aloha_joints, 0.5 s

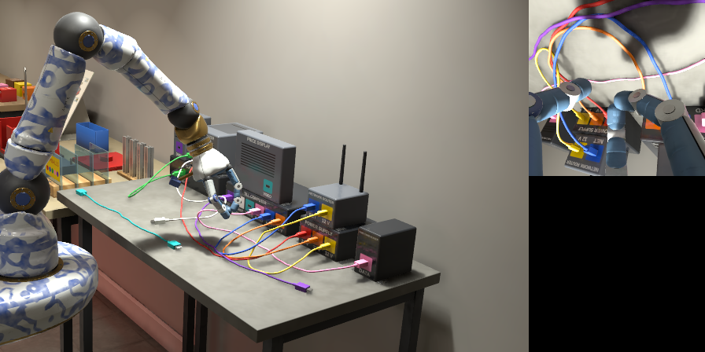R joints 18 15 21 117 -47 41 -1, 522 -92 92, 31 -39 -87, 80 60 1, 17, tips 0 -36 147, 7 2 145, -6 3 146. Torso joints 414. Base. Camera -424 -1419 653, 59 75 -28, 80 -60 6
[0.310, 0.255, 0.365, 2.037, -0.823, 0.710, -0.017, 0.12, 0.000, -0.036, 0.147, 0.007, 0.002, 0.145, -0.006, 0.003, 0.146, 0.414, 0.000, 0.000, 0.000]

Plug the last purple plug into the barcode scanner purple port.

[0.445, 0.321, 0.223, 1.995, -0.823, 0.664, -0.028, 0.10, 0.000, -0.036, 0.147, 0.004, 0.002, 0.144, -0.004, 0.002, 0.144, 0.414, 0.000, 0.000, 0.000]
